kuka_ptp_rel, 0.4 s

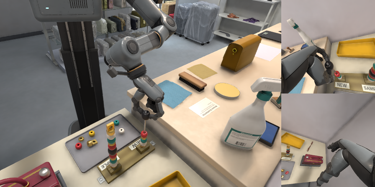R joints 77 64 -36 101 -109 98 -134, 549 -130 551, 0 0 -100, 100 0 0, 96, tips 17 -13 122, 29 106 123, 6 107 125, -18 107 121. L joints 26 47 -46 109 14 -91 109, 580 235 191, 14 -12 -98, -59 -80 1, 12, tips 17 -26 108, 26 -64 109, 6 -45 64, -13 -42 57. Torso joints 792. Base. Camera 977 97 606, -76 22 -61, 24 97 4

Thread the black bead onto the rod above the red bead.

R: PTP_REL {A1 -0.22, A2 0.07, A3 -0.01, A4 0.03, A5 -0.04, A6 -0.19, A7 -0.06}
L: PTP_REL {A1 -5.28, A2 -0.37, A3 -1.76, A4 -3.99, A5 -5.49, A6 12.40, A7 6.44}
L: GRIP(0.0)
SET_torso({t1 1.1})
